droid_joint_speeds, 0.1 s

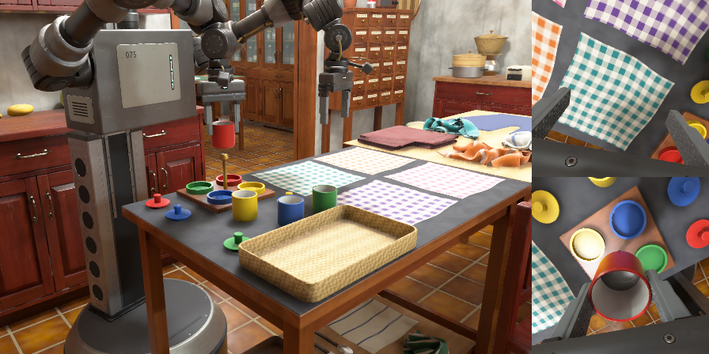R joints 120 3 -101 113 -69 24 -129, 411 -13 186, 0 0 -100, -50 -86 0, 59. L joints 121 23 -124 85 -72 30 148, 588 255 196, 0 0 -100, 0 -100 0, 110. Torso joints 642. Base. Camera 1182 -866 418, -57 76 -30, 80 59 -1

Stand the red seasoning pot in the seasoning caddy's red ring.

[-0.03, -0.43, 0.16, -0.10, 0.02, -0.03, 0.38, 0.56, 0.00, 0.00, 0.00, -0.01, 0.00, 0.00, 0.00, 0.00, -0.001, 0.000, 0.000, 0.00]
